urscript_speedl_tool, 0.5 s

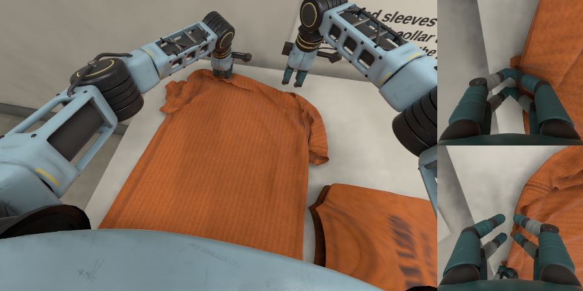R 227 440 488, 5 99 16, -31 17 -94, 12, tips 19 -15 131, 19 13 130, -19 13 131, -19 -13 131. L 22 493 595, 12 89 44, -22 46 -86, 0, tips 18 5 130, 19 -5 131, -19 -5 132, -19 5 131. Base. Head 12 60. Camera 1309, 0 87 49, 100 0 0

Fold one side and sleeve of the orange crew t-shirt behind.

speedl(in_tool([0.004, 0.011, 0.074, -0.09, 0.00, 0.02]), a=5) # right
rq_move(203) # right
set_thumb([0.000, 0.000, 0.000]) # right
set_index([0.000, 0.000, 0.000]) # right
set_middle([0.000, 0.000, 0.000]) # right
set_ring([0.000, 0.000, 0.000]) # right
speedl(in_tool([0.000, 0.000, 0.000, 0.00, 0.00, 0.00]), a=5) # left
rq_move(255) # left
set_thumb([0.000, 0.000, 0.000]) # left
set_index([0.000, 0.000, 0.000]) # left
set_middle([0.000, 0.000, 0.000]) # left
set_ring([0.000, 0.000, 0.000]) # left
set_base([0.000, 0.000, 0.000])
set_head([0.00, 0.00])
